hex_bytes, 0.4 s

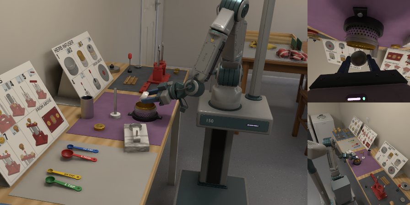R -7 556 1373, -85 37 38, -31 25 -92, 50. Base. Camera 651, 2 39 92, 100 -4 0

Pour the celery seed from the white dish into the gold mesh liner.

8017FF7F38157B382AA1F800800800
